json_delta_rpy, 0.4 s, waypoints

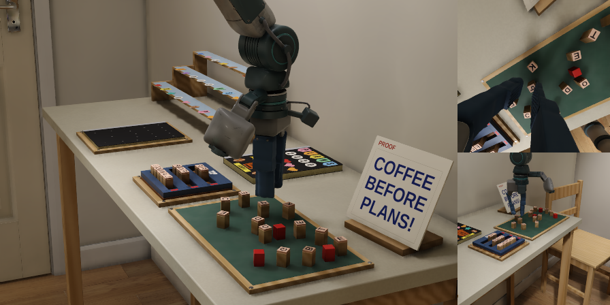R 659 -74 52, 0 0 -100, -92 -40 0, 21. Camera -233 -922 502, 66 69 -30, 73 -69 0

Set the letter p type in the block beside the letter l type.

{"arm": {"position": {"x": -2.3, "y": 6.1, "z": 0.0}, "rotation": {"roll": 0.4, "pitch": 0.0, "yaw": -48.3}}}
